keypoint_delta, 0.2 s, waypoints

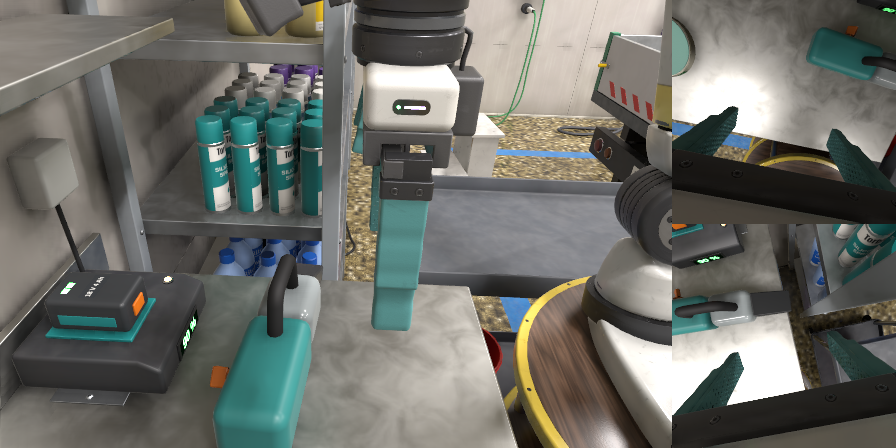R 45 247 702, -20 98 1, 5 0 100, 104. L 43 201 297, 0 100 0, 5 0 100, 110. Camera 537, 1 50 86, 100 -2 0

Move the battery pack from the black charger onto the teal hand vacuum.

R468520468483496500483496500 L500500495500500499500499499
